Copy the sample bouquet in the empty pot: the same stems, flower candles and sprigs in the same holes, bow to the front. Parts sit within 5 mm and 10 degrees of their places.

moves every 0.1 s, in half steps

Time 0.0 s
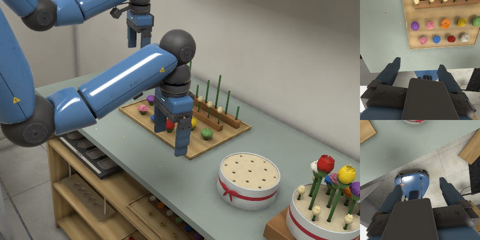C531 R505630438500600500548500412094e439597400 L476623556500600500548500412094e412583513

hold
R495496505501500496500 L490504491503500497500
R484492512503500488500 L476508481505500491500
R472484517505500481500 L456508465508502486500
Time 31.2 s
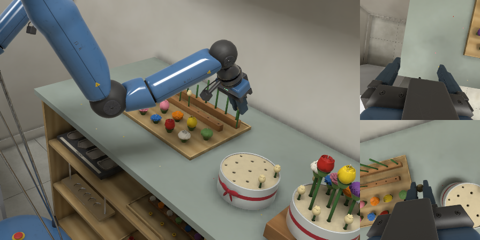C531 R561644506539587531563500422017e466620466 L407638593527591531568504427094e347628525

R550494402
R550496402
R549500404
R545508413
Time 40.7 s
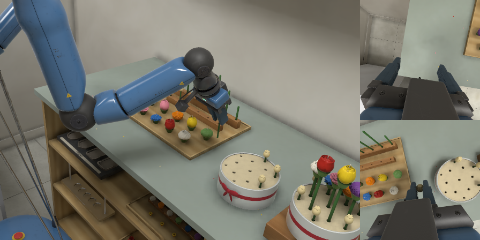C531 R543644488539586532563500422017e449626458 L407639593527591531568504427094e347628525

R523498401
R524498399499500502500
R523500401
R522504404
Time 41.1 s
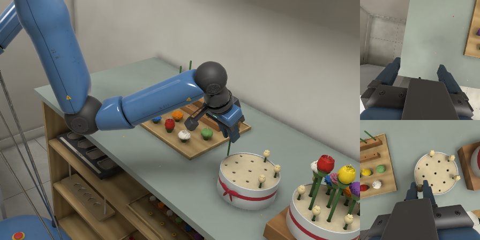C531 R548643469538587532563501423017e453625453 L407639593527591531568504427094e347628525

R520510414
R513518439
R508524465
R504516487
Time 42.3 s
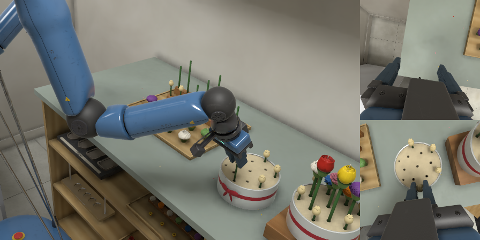C531 R552652452538587531563500422017e455624450 L408639593527591531568504427094e347628525

R500528500
R498534499
R498538499
R500534500
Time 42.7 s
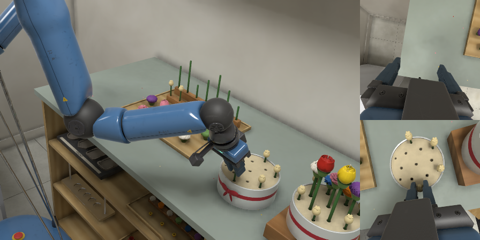C531 R551659452537587531563500422017e453625450 L407638593527591531568504427094e347628525

R500524500
R500512500
hold
hold
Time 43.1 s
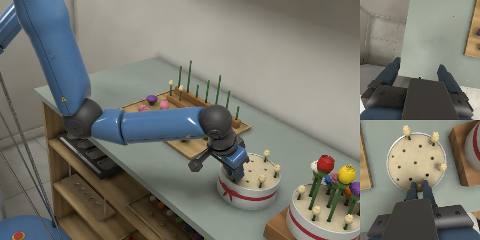C531 R552662452538587531563500422017e452625450 L407638593527591531568504427094e347628525

hold
R500502500500500500510
R500502500500500500509
hold
hold
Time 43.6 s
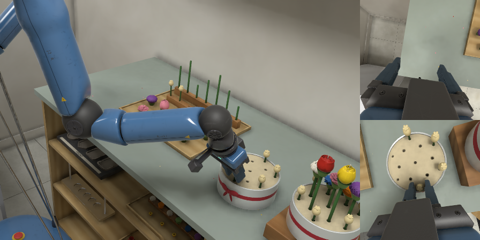C531 R552663452538587531563500422027e452625450 L407639593527591531568504427094e347628525

hold
hold
hold
hold
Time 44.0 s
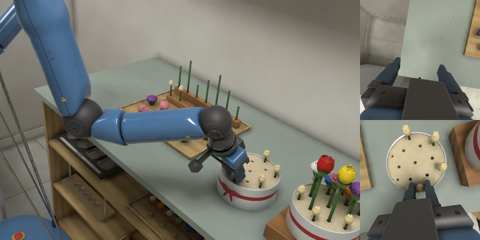C531 R552663452538587531563500422026e452625450 L407638593527591531568504427094e347628525

R500474500
R499450502
R495444517
R487452538500500500508
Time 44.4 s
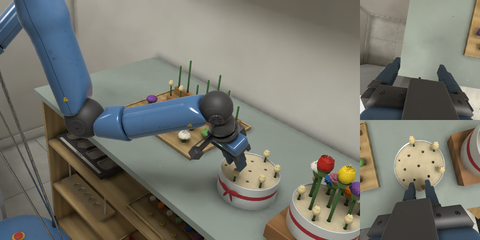C531 R551653455538587531563500422026e453625450 L408638593527591531568504427094e347628525

R478466566
R471480590
R468492601
R467498603
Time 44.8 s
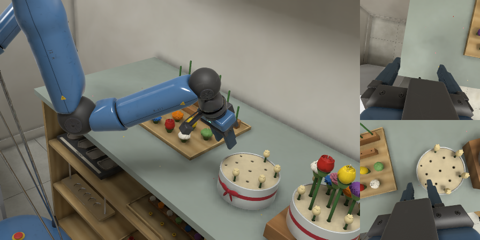C531 R545649471538587530563500422035e448626455 L407639593527591531568504427094e347628525

R466502601
R466504601502500499500
R468506601
R468506601
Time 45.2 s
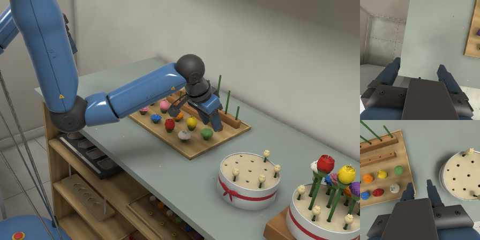C531 R537650497538587531563500422034e442627458 L407638593527591531568504427094e347628525

R468508601
R466510601
R468508601
R468508601
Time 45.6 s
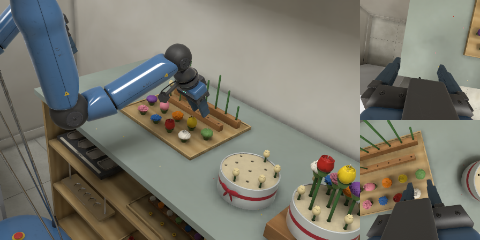C531 R529652519539587531563500422034e441627462 L407638593527591531568504427094e347628525

R468510601
R466510601
R466508601
R466508601
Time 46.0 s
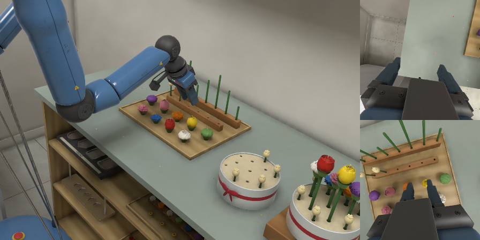C531 R522655541539587531563500422034e444626469 L407638593527591531568504427094e347628525

R468508601
R468510601
R469510597
R471508591
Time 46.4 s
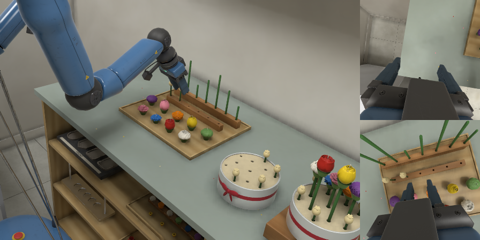C531 R515657563539587531563500422034e447623480 L407639593527591531568504427094e347628525

R475506574
R481504553
R491500526
hold
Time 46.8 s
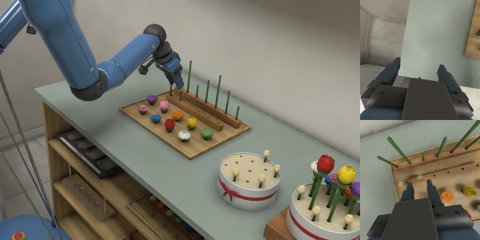C531 R512658573539587531563500422034e448620487 L407639593527591531568504427094e347628525

R499500498501500498500
hold
R500500500
R501502502
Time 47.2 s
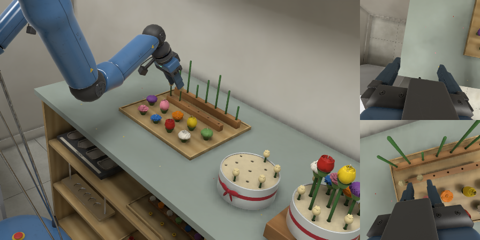C531 R512658573539587531563500422034e448620487 L407638593527591531568504427094e347628525

R512516508
R521530514
R522534517
R519530515502498501500
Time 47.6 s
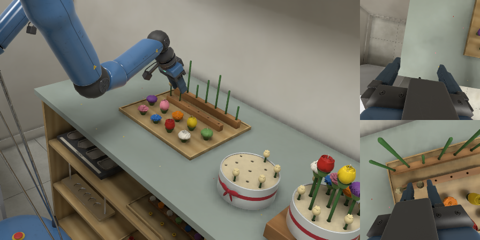C531 R516664576539587531563500422034e450619489 L408639593527591531568504427094e347628525

R512516508
R504502501500500500500
hold
R498500499500500500466
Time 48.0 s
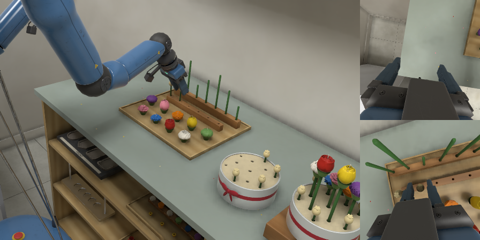C531 R517665576539587532563500422034e451618490 L407638593527591531568504427094e347628525

R500500500
hold
hold
hold
hold
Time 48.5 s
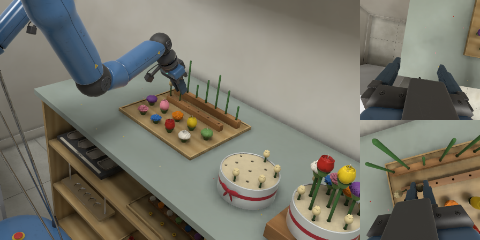C531 R517666576539587532563500422018e451618490 L408639593527591531568504427094e347628525

hold
hold
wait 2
R500474500
R501448496
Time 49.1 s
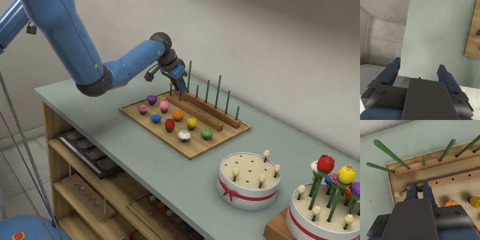C531 R517663577539586532563500423017e451618490 L408639593527591531568504427094e347628525

R510438478
R521442454
R532454430
R541466410
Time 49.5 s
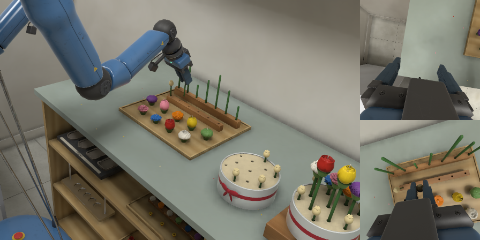C531 R521651567539587532563500423017e452620486 L407639593527591531568504427094e347628525

R544478400
R544482400
R546484401
R546486401
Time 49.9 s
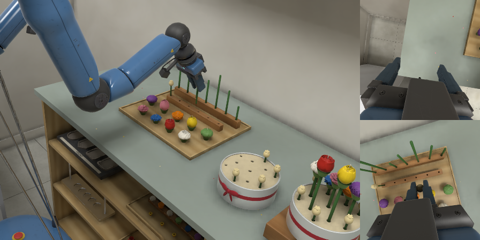C531 R531647545539587532563500423017e452623476 L408638593527591531568504427094e347628525

R544490400
R544492400
R546492401498502499500
R547492399
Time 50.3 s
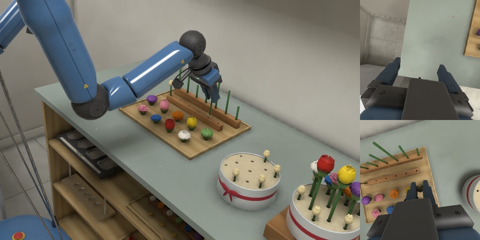C531 R541645523539587532563500422017e453624469 L407638593527591531568504427094e347628525

R545492398
R545494398
R546496401
R544498400498500499500
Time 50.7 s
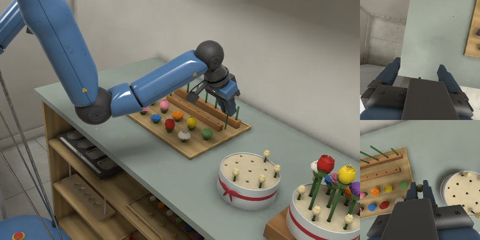C531 R551643501539587531563500422017e457623463 L407639593527591531568504427094e347628525

R544502402
R541510412
R528520435
R516524463
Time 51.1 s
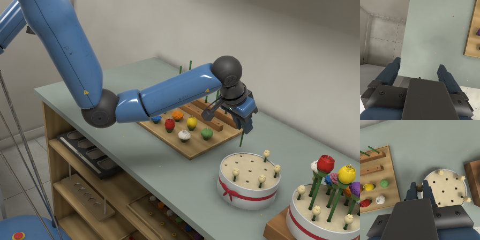C531 R560646482539587531563500422017e462622458 L408638593527591531568504427094e347628525

R506516485
hold
hold
hold
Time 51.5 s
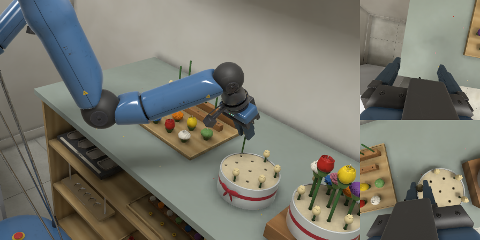C531 R561648481539587531563499422017e462622457 L407639593527591531568504427094e347628525

R498508499501500496500
R498516499
R498518499501500496500
R500518500
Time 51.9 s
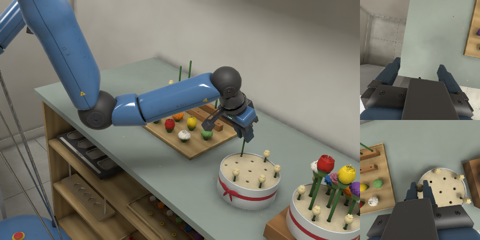C531 R560651480541586531563498422017e460623457 L408638593527591531568504427094e347628525

R500524500
R500530500
R500534500
R501536498
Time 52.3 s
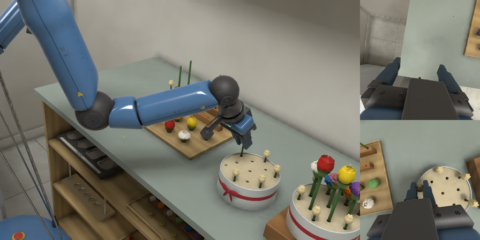C531 R561657481541586531563498422017e458623457 L407639593527591531568504427094e347628525

R498532499
R498526499
R500514500
hold
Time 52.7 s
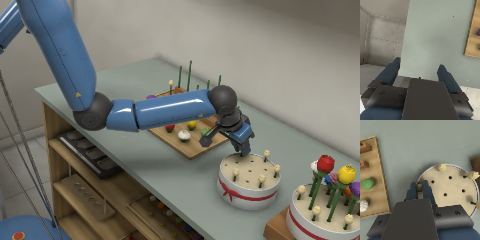C531 R561662481542585532563498422017e457624457 L407638593527591531568504427094e347628525

hold
R498502499499500502510
R499502498499500502509
hold
hold
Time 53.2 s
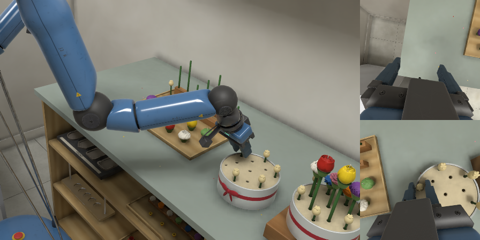C531 R560663480541586531563498422026e457624457 L407639593527591531568504427094e347628525

R500500500
hold
hold
hold
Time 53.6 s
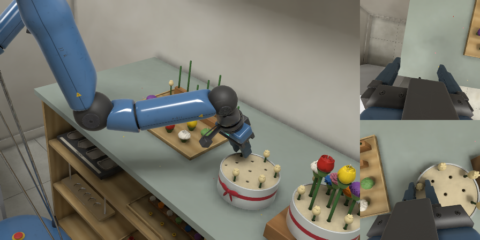C531 R560663480541586531563498422026e457624457 L407638593527591531568504427094e347628525

R500474500
R499450502
R491442516
R480450536500500500508
